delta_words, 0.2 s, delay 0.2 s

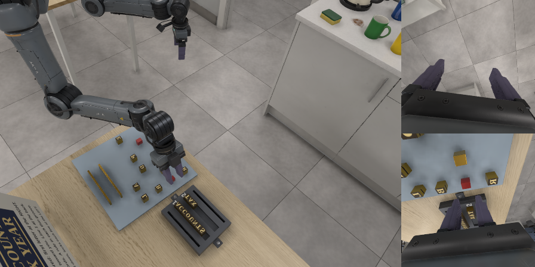R -23 859 454, 23 94 -26, 76 0 65, 31. L -34 858 1102, 0 100 0, -23 0 97, 94. Base. Camera 932, 6 80 59, 100 -7 0

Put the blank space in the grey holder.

R left 35 down 8 away 43 cw 2 open 5 L right 0 tipaway 0 B500500500
